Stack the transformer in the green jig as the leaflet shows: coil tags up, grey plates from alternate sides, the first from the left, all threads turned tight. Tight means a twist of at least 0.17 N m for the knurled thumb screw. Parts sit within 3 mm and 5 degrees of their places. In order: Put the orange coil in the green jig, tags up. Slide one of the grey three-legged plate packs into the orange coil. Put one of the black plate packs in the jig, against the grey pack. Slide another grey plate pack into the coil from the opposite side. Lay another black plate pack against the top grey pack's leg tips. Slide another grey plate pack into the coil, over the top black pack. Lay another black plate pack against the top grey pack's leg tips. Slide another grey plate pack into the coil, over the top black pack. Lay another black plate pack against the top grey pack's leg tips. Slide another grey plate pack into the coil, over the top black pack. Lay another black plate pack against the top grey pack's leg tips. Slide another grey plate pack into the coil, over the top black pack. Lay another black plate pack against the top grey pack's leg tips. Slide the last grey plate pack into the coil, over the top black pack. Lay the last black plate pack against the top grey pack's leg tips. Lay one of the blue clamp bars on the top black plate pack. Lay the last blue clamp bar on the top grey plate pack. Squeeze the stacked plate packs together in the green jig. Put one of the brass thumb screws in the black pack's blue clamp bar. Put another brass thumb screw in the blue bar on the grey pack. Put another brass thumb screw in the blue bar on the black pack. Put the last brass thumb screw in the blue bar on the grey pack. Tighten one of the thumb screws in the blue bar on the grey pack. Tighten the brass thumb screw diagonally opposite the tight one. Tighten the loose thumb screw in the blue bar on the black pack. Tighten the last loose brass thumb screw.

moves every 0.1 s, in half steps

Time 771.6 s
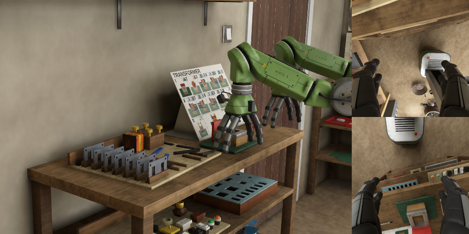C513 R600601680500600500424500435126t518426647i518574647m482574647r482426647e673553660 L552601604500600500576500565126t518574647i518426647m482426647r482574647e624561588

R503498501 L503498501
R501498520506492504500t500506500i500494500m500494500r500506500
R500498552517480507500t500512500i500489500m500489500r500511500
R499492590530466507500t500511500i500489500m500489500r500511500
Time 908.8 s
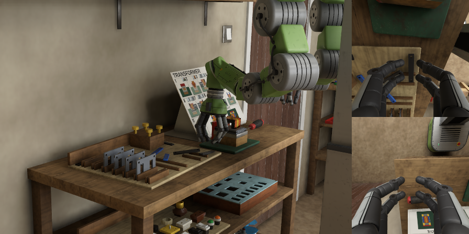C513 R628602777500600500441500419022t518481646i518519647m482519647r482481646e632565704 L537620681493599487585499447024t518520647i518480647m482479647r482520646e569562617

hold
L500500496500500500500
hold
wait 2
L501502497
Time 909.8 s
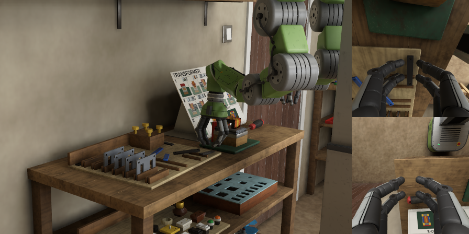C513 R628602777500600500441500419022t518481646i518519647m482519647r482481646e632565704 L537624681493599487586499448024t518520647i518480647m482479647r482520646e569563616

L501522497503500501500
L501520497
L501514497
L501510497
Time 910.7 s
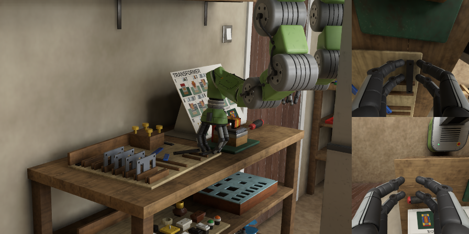C513 R628602777500600500441500419022t518481646i518519647m482519647r482481646e632565704 L537629681493599489586500448024t518520647i518480647m482480646r482520646e569565615

hold
Lt500495500i500505500m500505500r500495500
Lt500495500i500505500m500505500r500495500
Lt500495500i500505500m500505500r500495500
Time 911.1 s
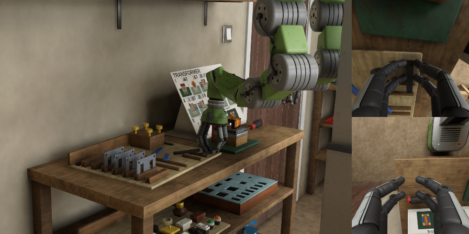C513 R628602777500600500441500419022t518481646i518519647m482519647r482481646e632565704 L537629681493599489586500448013t518514647i518485647m482485647r482514647e569565615

Lt500495500i500505500m500505500r500495500
Lt500499499i500502499m500502499r500498499
Lt500494497i500509496m500509496r500491496
Lr500492496
hold
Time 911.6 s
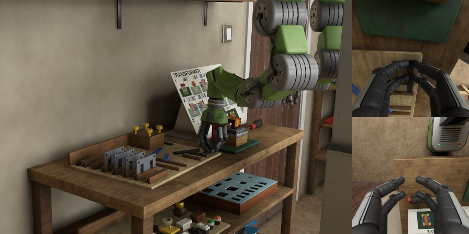C513 R628602777500600500441500419022t518481646i518519647m482519647r482481646e632565704 L537628681493599489586500448002t518508645i518490645m482490645r482510645e569565616

Lt500497499i500506498m500507498r500493498
Lt500497499i500508497m500508497r500492497
Lt500496498i500509496m500509496r500490496
L500500496t500495498i500510496m500510496r500489496
L500494496t500494498i500511495m500512495r500488495
L501482497t500493497i500513494m500513494r500486494
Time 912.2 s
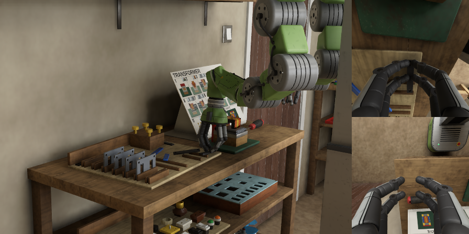C513 R628602777500600500441500419022t518481646i518519647m482519647r482481646e632565704 L537628681493599488586500448001t518508645i518491645m482490645r482510646e569565615

L502468499500502500500i500514494m500514494r500485493
L507458501500510500500t500491496i500515493m500515493r500483492
L514446506501522497500t500490495i500516492m500516492r500482491
L526440516500536496500i500517491m500517491r500481490e502490508
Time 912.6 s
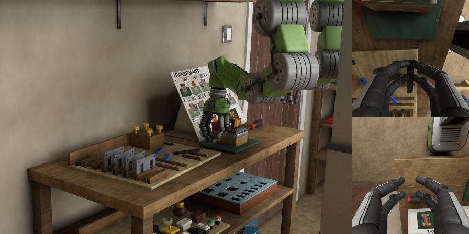C513 R628601777500600500441500419022t518481646i518519647m482519647r482481646e632565704 L540617682492599490579500438001t518508645i518491645m482491645r482510646e569561615

Re500500500 L539438523502552495500t500489494i500518491m500519491r500480490e505496513
L549440529501562493500t500488494i500519490m500520490r500478489e505490518
L559442535500568491500t500487493i500521489m500521489r500477488
L565448539500570491500t500486492i500522488m500522488r500476487
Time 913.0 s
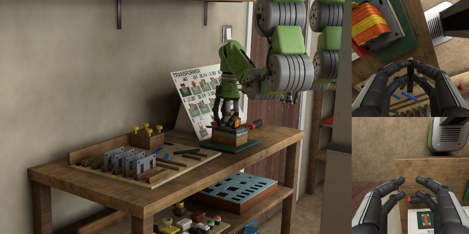C513 R628602777500600500441500419022t518481646i518519647m482519647r482481646e632565704 L551605690494600494541497409001t518508645i518491645m482491646r482510646e571559619

L567452540500570491500t500485492i500523487m500523487r500475486
L568454541502572490500t500484491i500524486m500524486r500474485
L568454541502572490500i500525486m500525485r500473484
L568458544502570490500t500483490i500526485m500527484r500472483
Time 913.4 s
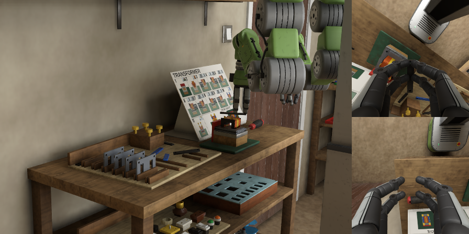C513 R628602777500600500441500419022t518481646i518519647m482519647r482481646e632565704 L566595699498600497487497401001t518508645i518491645m482491646r482510646e573554626

L568464546502568490500t500482490i500527484m500528483r500471482
L567476547501560493500
L558494547502548495500
L540520543502536495500e511506539
